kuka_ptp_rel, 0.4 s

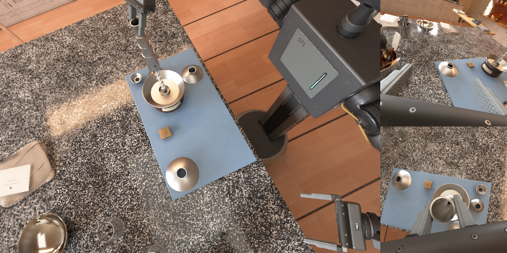R joints 142 32 -124 70 -72 35 -72, 642 -333 543, 43 18 -88, 38 -92 0, 37. L joints -19 67 65 135 -68 11 -77, 422 432 405, 80 -47 -38, -48 -87 7, 110. Torso joints 889. Camera 655 245 1031, -6 -33 -94, -91 41 -8

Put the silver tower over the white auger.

R: PTP_REL {A1 -0.54, A2 0.68, A3 0.57, A4 1.37, A5 0.48, A6 -1.12, A7 0.89}
R: GRIP(25.8)
L: PTP_REL {A1 -0.02, A2 -0.08, A3 0.06, A4 -0.08, A5 -0.06, A6 0.08, A7 -0.12}
